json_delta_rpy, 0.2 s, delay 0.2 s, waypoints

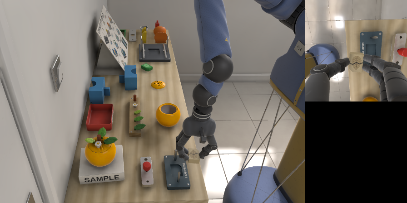R 647 175 89, 1 0 -100, 97 -25 1, 35, tips 0 -29 176, 15 28 177, -15 28 178. Camera 968 844 858, -18 -78 -60, -98 21 3

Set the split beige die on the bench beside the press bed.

{"arm": {"position": {"x": -5.7, "y": -77.3, "z": -18.4}, "rotation": {"roll": 0.1, "pitch": 0.7, "yaw": -24.0}, "grip": 0.13, "thumb": {"thumb_x": 0.0, "thumb_y": 19.1, "thumb_z": -6.1}, "index": {"index_x": 0.0, "index_y": -15.0, "index_z": -4.0}, "middle": {"middle_x": 0.0, "middle_y": -15.1, "middle_z": -4.1}}}
